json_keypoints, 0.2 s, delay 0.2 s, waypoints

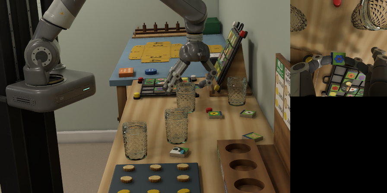R 465 362 51, -2 -3 -100, -69 -72 4, 35, tips 0 -32 158, 30 104 172, 0 26 160, -30 104 171. Base. Camera 1367 -1140 563, -58 76 -30, 81 59 -6
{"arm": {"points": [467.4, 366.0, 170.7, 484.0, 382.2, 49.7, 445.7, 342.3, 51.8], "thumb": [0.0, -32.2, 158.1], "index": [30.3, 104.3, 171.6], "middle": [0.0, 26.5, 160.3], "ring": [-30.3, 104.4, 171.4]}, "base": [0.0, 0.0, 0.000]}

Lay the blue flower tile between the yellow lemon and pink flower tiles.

{"arm": {"points": [379.2, 433.3, 182.8, 382.9, 448.0, 61.9, 375.7, 407.4, 63.8], "thumb": [0.0, -21.8, 154.0], "index": [30.3, 98.9, 174.3], "middle": [0.0, 10.0, 152.9], "ring": [-30.3, 99.0, 174.1]}, "base": [0.4, 0.0, -0.001]}
